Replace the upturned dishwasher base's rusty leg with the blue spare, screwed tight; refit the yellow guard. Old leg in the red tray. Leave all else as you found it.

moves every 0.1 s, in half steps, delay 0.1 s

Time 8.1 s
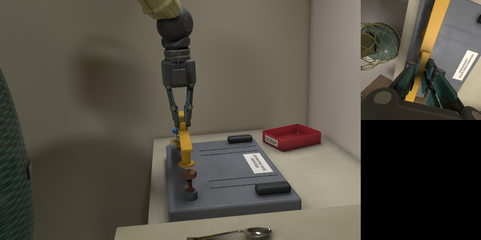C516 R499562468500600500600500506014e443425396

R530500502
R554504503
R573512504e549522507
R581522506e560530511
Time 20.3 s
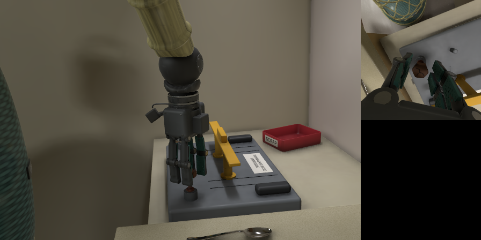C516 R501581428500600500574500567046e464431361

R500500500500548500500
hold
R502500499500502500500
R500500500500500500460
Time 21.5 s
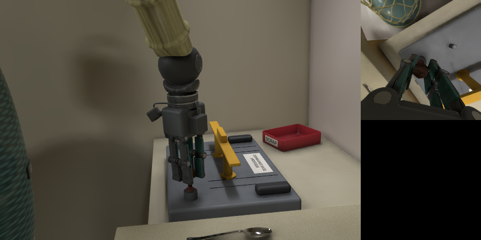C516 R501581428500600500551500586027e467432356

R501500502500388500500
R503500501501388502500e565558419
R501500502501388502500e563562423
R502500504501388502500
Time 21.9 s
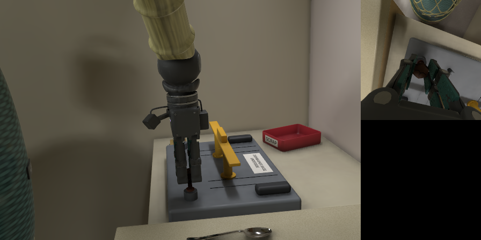C516 R501581427501600500471501596027e480444340

R502500504501388502500e555566438
R502500504501388502500
R502500504501388502500e548566449
R502500504501388502500
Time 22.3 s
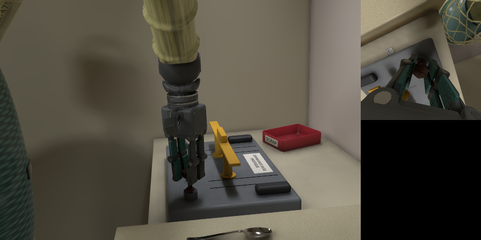C516 R501581427501600500409501542027e490457328

R501500506501388502500e539560463
R501500506500388500500
R500500504500390500500e533554473
R500500504500390500500
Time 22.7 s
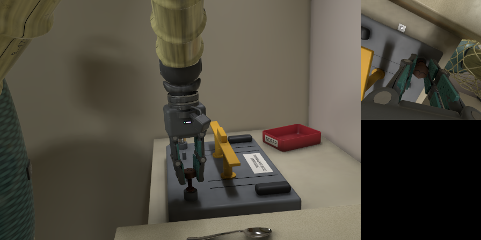C516 R502581427501600500412500453027e497468320

R500500504501392502500e525546479
R498500505500392500500e523546483
R498500505500392500500
R497500504500394500500e520540487
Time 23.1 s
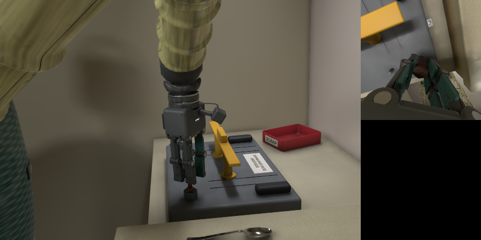C516 R502581427501600500472500404027e502477316

R497500504500392500500
R497500504500392500500e518536490
R499500503500392500500
R498500501500394500500e514534492
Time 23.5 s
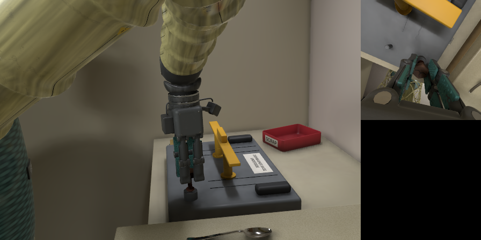C516 R502581428500600500541500409027e505485314

R498500501500400500500
R498500501500408500500e511528494
R500500500500432500519
R500500500500468500500
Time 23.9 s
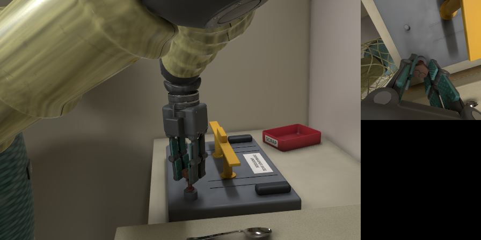C516 R502581428500600500588500453028e507491312

hold
hold
hold
hold
R500500500500516500500
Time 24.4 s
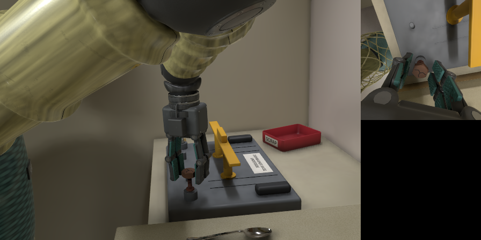C516 R502581428500600500590500456046e507491312

R498500501500536500500
R498498501500564500500e495484507
R498498501500590500500
R500500500500604500500e489472508
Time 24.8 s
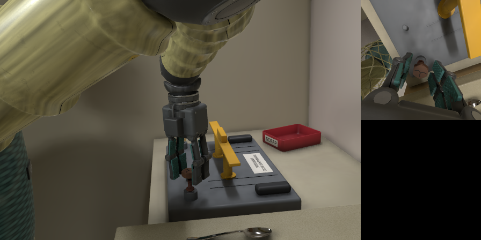C516 R502581428500600500569500427046e506487313

R498500501500606500500
R498500501498606501500e486468512
R501498502500606500500
R501498502500608500500e484466513
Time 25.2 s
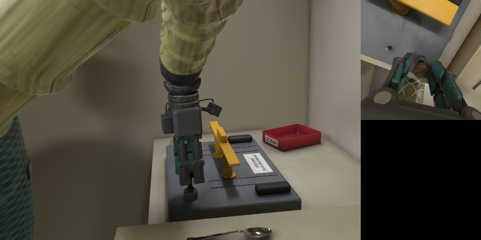C516 R502581428500600500487500401046e503480315

R498498501500606500500
R498500501500606500500e482462517
R498500501500606500500
R500500500498606501500e479460520
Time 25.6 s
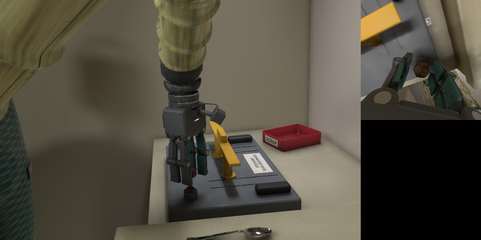C516 R502581428500600500419500441046e499471319

R500498500498606501500
R498498501500606500500e475454525
R498498501499610498500
R500500500500610500500e468450533
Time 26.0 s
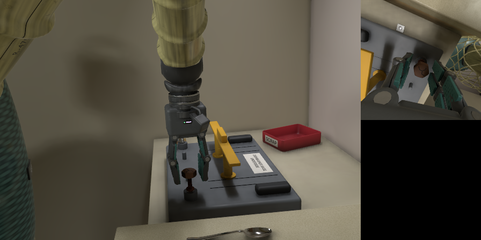C516 R502581428500600500400500507046e493461325

R500500500500610500500e466452534
R500498500500610500500
R498498501500610500500e456442549
R496498502498612501500
